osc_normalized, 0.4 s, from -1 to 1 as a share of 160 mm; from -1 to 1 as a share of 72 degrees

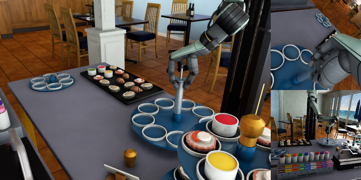R 537 380 198, 1 -2 -100, 59 -81 2, 13, tips 15 39 147, 33 65 148, 6 77 151, -14 52 67. Base. Camera 903 1034 517, -27 -86 -43, -96 29 1

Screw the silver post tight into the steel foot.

[0.016, -0.006, -0.001, -0.002, 0.001, 0.005, 0.99, 0.016, 0.006, -0.003, -0.001, -0.007, -0.003, 0.003, 0.020, 0.010, 0.000, 0.000, 0.000, 0.000, 0.000, 0.000]
